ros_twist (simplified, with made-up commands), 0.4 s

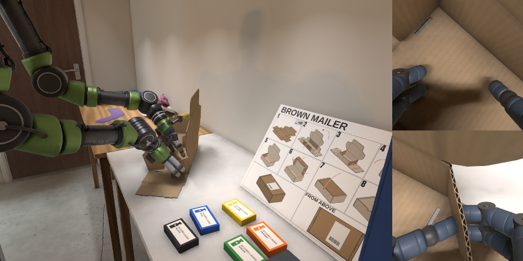R 507 -95 803, 60 -20 -78, -17 -98 12, 0, tips 0 -7 126, 12 6 130, -12 6 131. L 583 58 813, 40 -13 -91, -12 -99 9, 72, tips 0 45 146, 12 -43 147, -12 -44 146. Base. Camera 139 -773 1222, 51 80 -32, 84 -54 -1

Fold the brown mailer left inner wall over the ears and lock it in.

right_twist: {linear: {x: -0.001, y: -0.005, z: 0.004}, angular: {x: 0.04, y: -0.06, z: 0.06}}
right_gripper: {position: 0.000}
right_thumb: {thumb_x: 0.000, thumb_y: 0.000, thumb_z: 0.000}
right_index: {index_x: 0.000, index_y: 0.000, index_z: 0.000}
right_middle: {middle_x: 0.000, middle_y: 0.000, middle_z: 0.000}
left_twist: {linear: {x: -0.049, y: 0.004, z: -0.005}, angular: {x: -0.12, y: 0.06, z: 0.24}}
left_gripper: {position: 0.071}
left_thumb: {thumb_x: 0.000, thumb_y: 0.000, thumb_z: 0.000}
left_index: {index_x: 0.000, index_y: 0.000, index_z: 0.000}
left_middle: {middle_x: 0.000, middle_y: 0.000, middle_z: 0.000}
cmd_vel: {linear: {x: 0.000, y: 0.000}, angular: {z: 0.000}}
